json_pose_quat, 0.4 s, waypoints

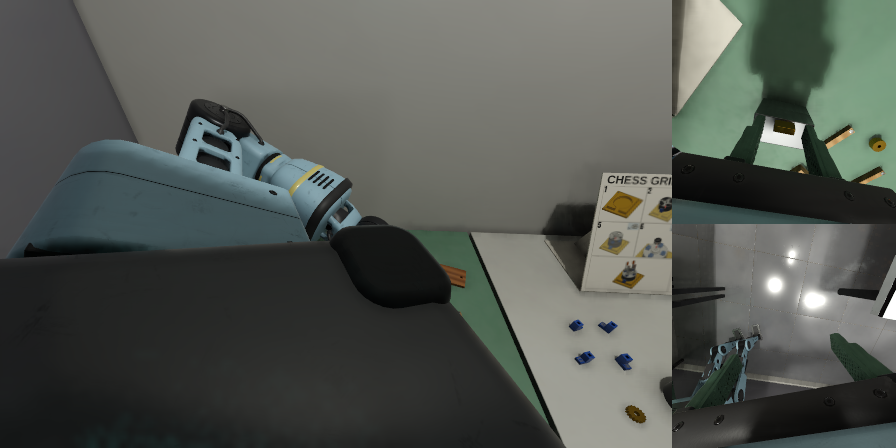R 351 -508 434, 0 0 -100, 0 -100 0, 110. L 245 388 82, 0 0 -100, 97 23 0, 47. Base. Head 70 40. Camera 78 80 624, 26 72 -64, 94 -34 0
{"right": {"position": [0.351, -0.508, 0.434], "rotation": [0.001, 1.000, -0.001, 0.001], "gripper": 0.110}, "left": {"position": [0.245, 0.388, 0.082], "rotation": [0.002, -0.622, -0.783, -0.001], "gripper": 0.047}, "base": [0.000, 0.000, 0.000], "head": [1.220, 0.700]}

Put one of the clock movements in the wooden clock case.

{"right": {"position": [0.350, -0.508, 0.434]}, "left": {"position": [0.246, 0.388, 0.083], "rotation": [0.001, -0.622, -0.783, -0.001], "gripper": 0.007}}
